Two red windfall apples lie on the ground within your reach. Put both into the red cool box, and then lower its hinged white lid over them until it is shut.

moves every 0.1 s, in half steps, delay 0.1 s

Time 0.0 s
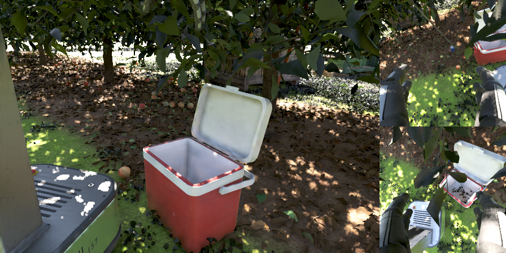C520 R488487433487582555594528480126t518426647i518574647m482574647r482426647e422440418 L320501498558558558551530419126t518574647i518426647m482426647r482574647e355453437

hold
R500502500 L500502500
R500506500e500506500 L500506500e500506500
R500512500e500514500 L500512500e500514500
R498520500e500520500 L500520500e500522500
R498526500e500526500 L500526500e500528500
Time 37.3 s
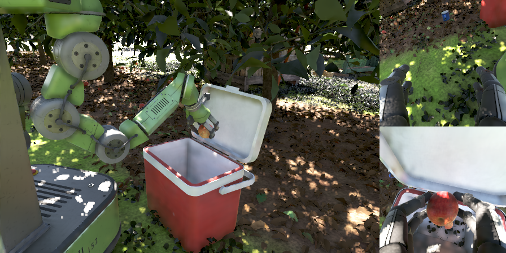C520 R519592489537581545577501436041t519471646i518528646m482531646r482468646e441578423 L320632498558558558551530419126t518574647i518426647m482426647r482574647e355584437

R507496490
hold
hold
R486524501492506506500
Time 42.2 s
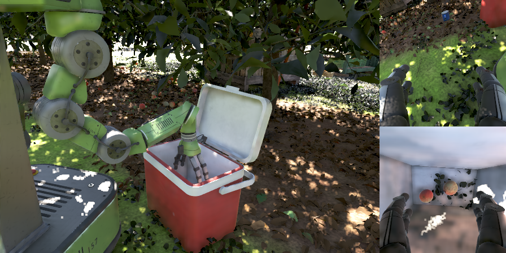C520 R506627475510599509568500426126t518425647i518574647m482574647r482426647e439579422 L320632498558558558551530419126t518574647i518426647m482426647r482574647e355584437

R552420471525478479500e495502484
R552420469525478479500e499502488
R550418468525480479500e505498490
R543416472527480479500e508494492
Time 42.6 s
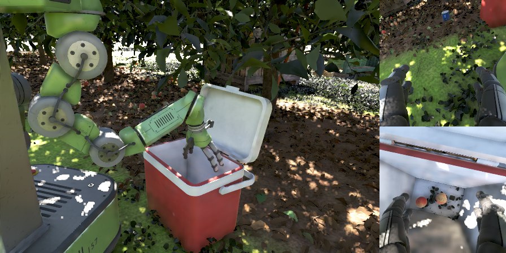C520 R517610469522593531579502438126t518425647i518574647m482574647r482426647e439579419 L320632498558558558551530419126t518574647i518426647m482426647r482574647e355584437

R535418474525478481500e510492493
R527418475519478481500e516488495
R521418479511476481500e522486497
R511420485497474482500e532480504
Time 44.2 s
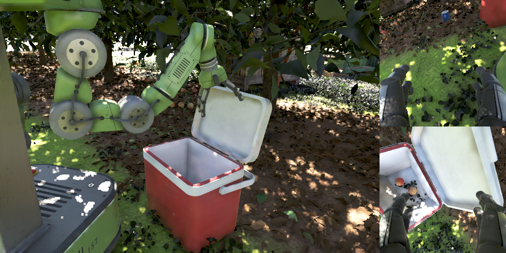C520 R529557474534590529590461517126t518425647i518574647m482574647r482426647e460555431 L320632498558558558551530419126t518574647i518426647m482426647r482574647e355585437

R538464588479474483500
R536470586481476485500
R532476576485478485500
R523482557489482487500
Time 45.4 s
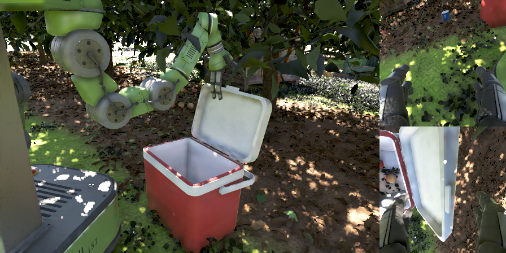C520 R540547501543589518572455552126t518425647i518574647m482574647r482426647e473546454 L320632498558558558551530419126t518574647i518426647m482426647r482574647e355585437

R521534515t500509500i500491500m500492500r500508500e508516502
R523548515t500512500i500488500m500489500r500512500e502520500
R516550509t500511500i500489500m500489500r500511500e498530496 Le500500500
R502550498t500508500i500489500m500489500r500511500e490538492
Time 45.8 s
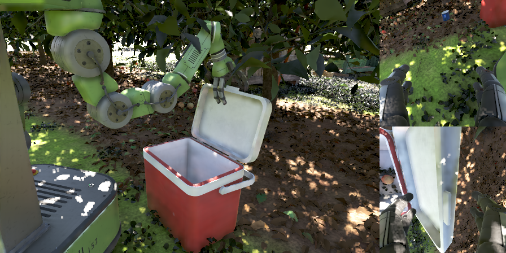C520 R545555504542589518572455552112t518436647i518564647m482564647r482436647e474548454 L320632498558558558551530419126t518574647i518426647m482426647r482574647e355585437

R487542489t500506500i500489500m500489500r500511500e483542485 Le500500500
R467520476502500498500t500505500i500496500m500496500r500504500
R454498466502500496500t500505500i500496500m500496500r500504500
R444488459500500494500t500499500i500496500m500495500r500504500
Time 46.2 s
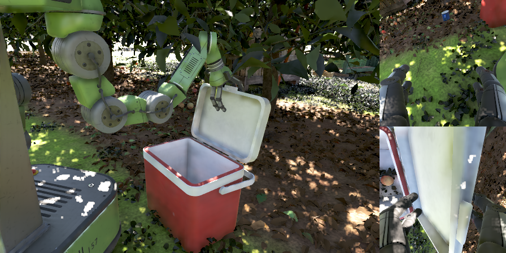C520 R541562501544588519572453552095t518444647i518555647m482556647r482446647e471556451 L320632498558558558551530419126t518574647i518426647m482426647r482574647e355585437

R442488459498504492500t500508501i500478500m500477500r500522499
R438492459497508488500t500522500i500459495m500459495r500540494
R438496459493510482500t500530498i500452490m500453490r500546489e435526471
R438500461491512480500t500496499i500515500m500515500r500483501e435534473 Le500496500
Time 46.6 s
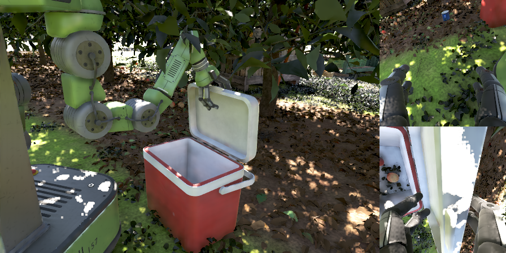C520 R528560492552584516569448550054t518459648i518529646m482530646r482473645e460562445 L320632498558558558551530419126t518574647i518426647m482426647r482574647e355585437

R440502463493512478500t500484499i500531503
R440508463493514478500m500534504r500462504
R438510461493516476500r500484499
R434518459495516474500r500495499
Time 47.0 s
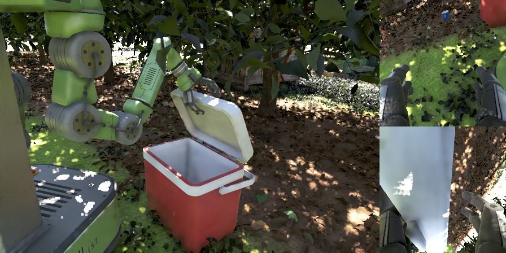C520 R516561484566575507564439546084t518449647i518549647m482550647r482450647e447571439 L320632498558558558551530419126t518574647i518426647m482426647r482574647e355584437

R430528456497516474500
R430540456499514476500
R434548457501512478500r500501500
R440554457507508482500
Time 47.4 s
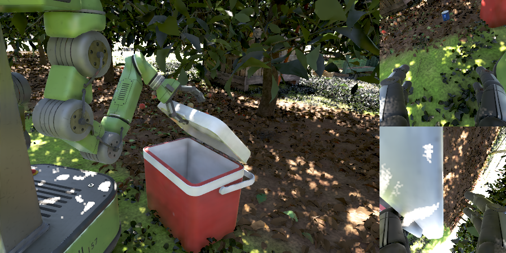C520 R500568473581559499555427540088t518448646i518551647m482551647r482448647e431583420 L320632498558558558551530419126t518574647i518426647m482426647r482574647e355584437

R446560459509502486500t501500500
R450564463511500489500
R454564468510498491500
R459558470510494493500t500501501
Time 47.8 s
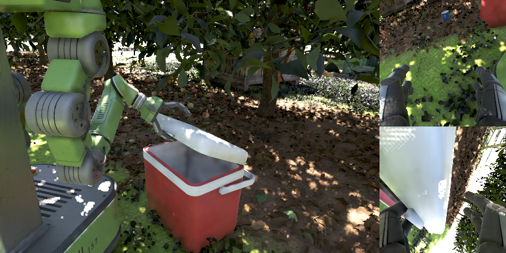C520 R489581465586551503547419534088t519448646i518551647m482551647r482447647e427585396 L320632498558558558551530419126t518574647i518426647m482426647r482574647e355584437

R463550470512490495500
R467544474512488497500
R471538479510488499500r500502500
R477532483508490500500r500503500
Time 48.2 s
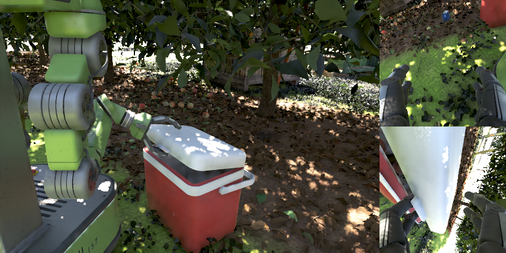C520 R482591460587547514542414530088t519448647i518551647m482551647r482447647e432580377 L320632498558558558551530419126t518574647i518426647m482426647r482574647e355584437

R483530485506492500500t499501499
R487528487504494500500t499502499
R489528489502496502500t500501499
R490528493500498502500r500503500
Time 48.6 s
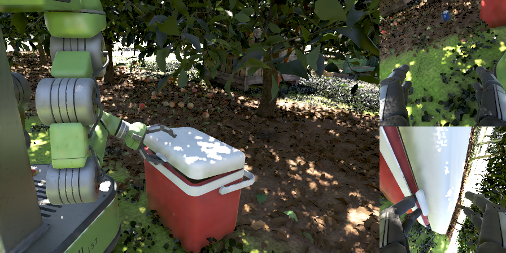C520 R479596458586546520540413529087t518449646i518551647m482551647r482447647e437577370 L320632498558558558551530419126t518574647i518426647m482426647r482574647e355584437

R494528498
R498528500
R498530500t500501501
R498532500t500502501
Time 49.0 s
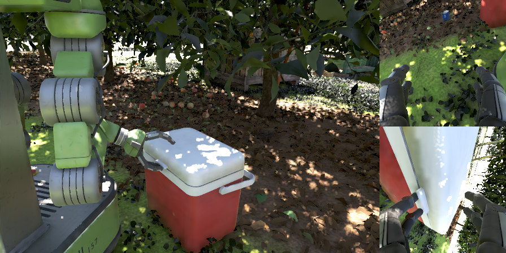C520 R478603457586547520540413529088t519448646i518551647m482551647r482450646e439576369 L320632498558558558551530419126t518574647i518426647m482426647r482574647e355584437

R500532500r500499500
R500528500
R500526500
R502524500r500499500
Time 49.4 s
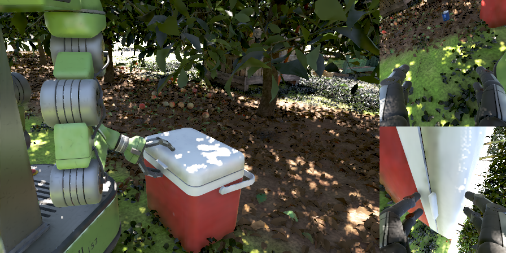C520 R478609457586547520540413529088t519449647i518553646m482551647r482449646e439577369 L320632498558558558551530419126t518574647i518426647m482426647r482574647e355584437

R502524502
R502518502i500493501
Ri500489502m500497500e496512498
Ri500486503m500495501
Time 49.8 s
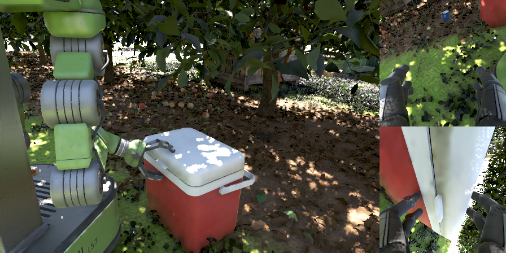C520 R478612457587545521539412528097t519449647i518561645m482556646r482449647e439577369 L320632498558558558551530419126t518574647i518426647m482426647r482574647e355584437

Rt500503500i500488503m500493501r500505500
R500506500t500505500i500486503m500490501r500508500
R492492496t500498502i500492504m500496503r500500502
R482478491t500487502i500504503m500509502r500484502
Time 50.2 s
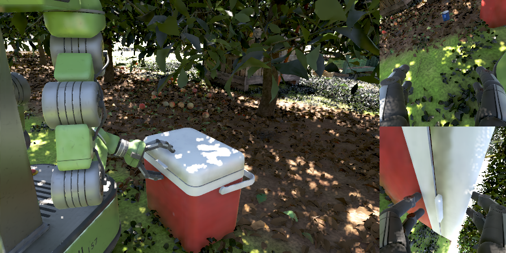C520 R478611457587545521539412528094t519451647i518561645m482555646r482454647e440578369 L320632498558558558551530419126t518574647i518426647m482426647r482574647e355584437

R466470492t500476500i500514501m500519500r500473500
R450462497i500515499m500519499r500478499
R441450511498494500500t500488498r500487498
R439438525500488500500i500503499m500504499
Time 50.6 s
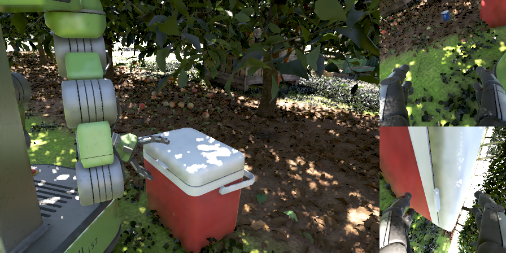C520 R470605456586547521540413529126t519428648i518572647m482572647r482428647e449577373 L320632498558558558551530419126t518574647i518426647m482426647r482574647e355584437

R444428535500484500500
R454420544500480500500
R462418548500478500500
R464420546500478500500
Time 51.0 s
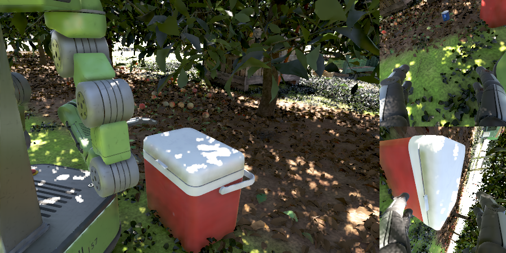C520 R459589464582547532536413534126t519426647i518574647m482574647r482426647e454580385 L320632498558558558551530419126t518574647i518426647m482426647r482574647e355584437

R464420546500478498500
R464420546500478498500
R468426542500478500500
R472436537502480500500
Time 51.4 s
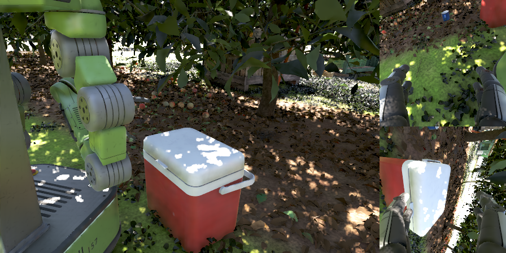C520 R451572474576547545530414540126t519426647i518574647m482574646r482426647e447583396 L320632498558558558551530419126t518574647i518426647m482426647r482574647e355584437

R477450529502486498500
R483464521500490498500
R491480512500494500500
hold
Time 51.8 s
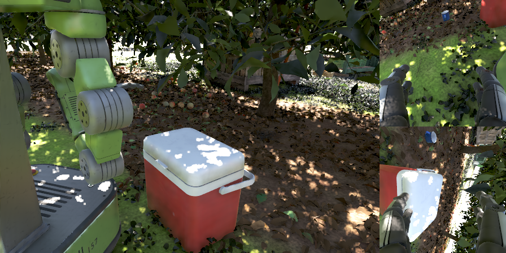C520 R446562481571547552526414543126t519426647i518574647m482574646r482426647e439584405 L320632498558558558551530419126t518574647i518426647m482426647r482574647e355584437

hold
hold
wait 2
R500502500
hold
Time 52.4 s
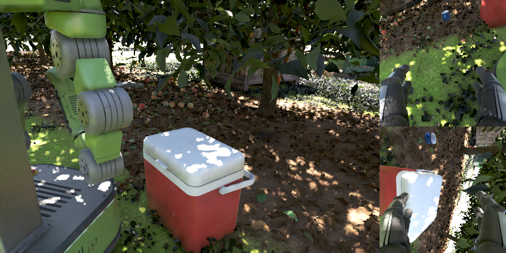C520 R446562481571547553526413543126t519426647i518574647m482574646r482426647e440584404 L320632498558558558551530419126t518574647i518426647m482426647r482574647e355584437

hold
hold
hold
hold
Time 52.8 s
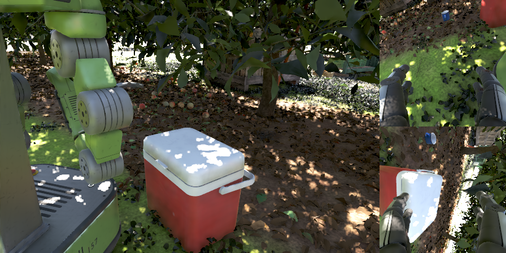C520 R446563481571547553526413543126t519426647i518574647m482574646r482426647e440584404 L320632498558558558551530419126t518574647i518426647m482426647r482574647e355584437

hold
hold
hold
hold
